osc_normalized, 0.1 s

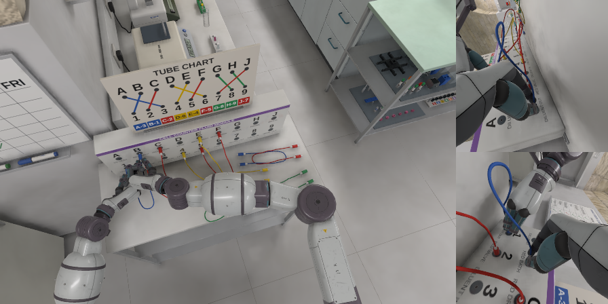R 933 250 1037, 94 4 -34, -2 100 5, 0, tips 22 45 153, 25 68 155, 8 54 92. L 933 330 943, 94 -2 -35, 0 100 -6, 0, tips 22 -46 153, 25 -69 156, 9 -55 93. Base. Camera 428 47 2002, 42 -13 -90, -29 -96 0

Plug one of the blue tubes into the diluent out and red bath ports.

[0.019, -0.001, 0.007, 0.000, 0.000, 0.000, 1.00, -0.006, -0.023, 0.004, -0.008, 0.025, 0.009, 0.000, 0.000, 0.000, 0.017, 0.001, 0.004, 0.000, 0.000, 0.000, 0.99, 0.000, 0.000, 0.000, 0.000, 0.000, 0.000, 0.000, 0.006, -0.012, 0.000, 0.000, 0.000]
